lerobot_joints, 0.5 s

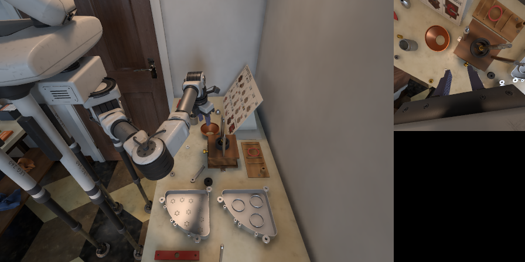R joints 54 94 -78 132 -86 88 34, 613 102 221, 13 13 -98, 70 -71 0, 38. Torso joints 665. Base. Camera 622 -595 786, -5 74 -67, 100 2 -5
{"j1.pos": 53.8, "j2.pos": 93.7, "j3.pos": -78.4, "j4.pos": 131.6, "j5.pos": -85.5, "j6.pos": 87.6, "j7.pos": 34.1, "grip.pos": 34, "t1.pos": 665.3, "forward.pos": 0.0, "left.pos": 0.0, "turn_left.pos": 0.0}

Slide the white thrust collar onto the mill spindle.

{"j1.pos": 58.8, "j2.pos": 83.9, "j3.pos": -94.8, "j4.pos": 142.3, "j5.pos": -103.7, "j6.pos": 76.2, "j7.pos": 22.7, "grip.pos": 35, "t1.pos": 665.3, "forward.pos": 0.0, "left.pos": -0.1, "turn_left.pos": 0.0}
